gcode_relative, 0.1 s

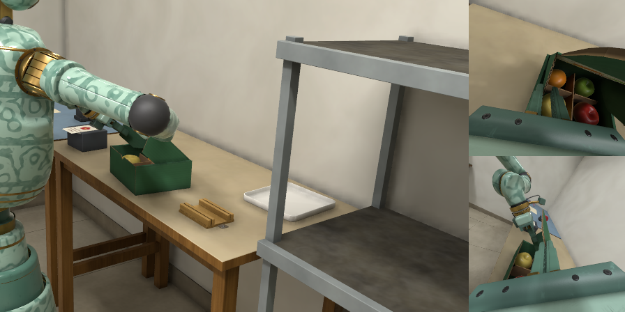R 407 -156 1058, 35 93 -10, 66 -17 73, 2. L 467 27 953, 77 -15 -62, -13 -99 8, 16. Base. Camera -592 -1501 1472, 69 65 -30, 70 -71 8

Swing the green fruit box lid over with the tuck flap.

T1 G91 G1 X0.0 Y0.0 Z0.0 A0.0 B0.0 C0.0 S3.5
T2 G91 G1 X0.0 Y0.0 Z0.0 A0.0 B0.0 C0.0 S16.1
